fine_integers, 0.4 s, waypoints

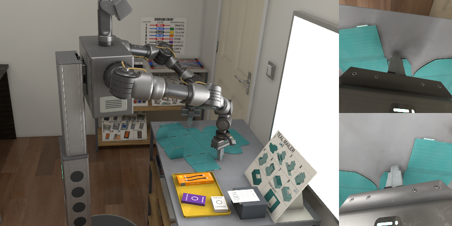R 600 -157 812, 0 -2 -100, -93 -38 1, 0. L 585 217 812, 0 2 -100, 96 -30 -1, 0. Base. Camera -245 -1581 1821, 33 84 -43, 94 -34 5
59989,-15713,81249,25955,-17469,155,0,58498,21744,81234,-25148,-18549,-185,0,0,0,0

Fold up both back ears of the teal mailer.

59924,-15117,82611,27211,-18214,-1696,0,58504,21127,82704,-26462,-19365,1528,0,5,0,-9
